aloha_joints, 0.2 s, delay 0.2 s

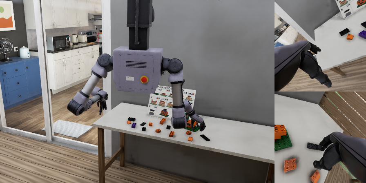R joints -16 9 105 -28 -86 89, 309 -421 78, 1 0 -100, 9 -100 0, 45, tips 15 17 124, 23 76 126, 5 77 125, -11 40 66, -27 38 59. L joints -31 29 129 12 -59 21, 330 350 147, 0 0 -100, -100 0 0, 96, tips 15 12 123, 26 -105 124, 5 -106 125, -16 -106 122, -40 -102 103. Torso joints 528. Base. Camera -1531 -265 929, 94 17 -30, 18 -98 2
[-0.547, 0.498, 2.249, 0.207, -1.024, 0.359, 1.00, 0.015, 0.012, 0.123, 0.026, -0.105, 0.124, 0.005, -0.106, 0.125, -0.016, -0.106, 0.122, -0.040, -0.102, 0.103, -0.287, 0.156, 1.829, -0.492, -1.509, 1.557, 0.46, 0.015, 0.017, 0.124, 0.023, 0.076, 0.126, 0.005, 0.077, 0.125, -0.011, 0.040, 0.066, -0.027, 0.038, 0.059, 0.528, 0.000, 0.000, 0.000]

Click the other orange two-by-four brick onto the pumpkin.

[-0.546, 0.497, 2.248, 0.206, -1.024, 0.359, 1.00, 0.015, 0.012, 0.123, 0.026, -0.105, 0.124, 0.005, -0.106, 0.125, -0.016, -0.106, 0.122, -0.040, -0.102, 0.103, -0.334, 0.165, 1.822, -0.477, -1.617, 1.771, 0.47, 0.015, 0.017, 0.124, 0.023, 0.076, 0.125, 0.005, 0.077, 0.125, -0.012, 0.040, 0.065, -0.027, 0.038, 0.059, 0.528, 0.000, 0.000, 0.000]
